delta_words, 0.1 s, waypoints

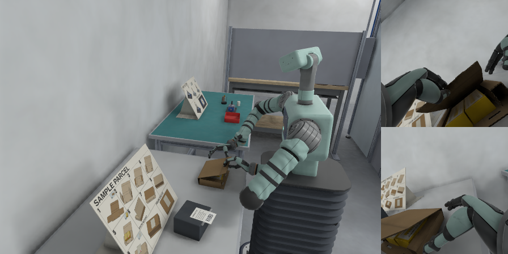R 174 737 1332, -26 41 -88, -96 -4 27, 81, tips 14 -11 103, 18 90 104, 3 90 105. L 203 706 1185, -75 58 32, 57 81 -11, 0, tips 14 -42 101, 17 -51 105, 2 -53 104. Base. Camera 787, 1 38 92, 100 -2 0

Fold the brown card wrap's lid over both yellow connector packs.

R left 3 up 2 away 1 tipaway 2 ccw 2 tipleft 1 close 4t499508501i500491501m500491500 L left 1 down 1 tipaway 0t508472479i499519492m501510496 B500500500
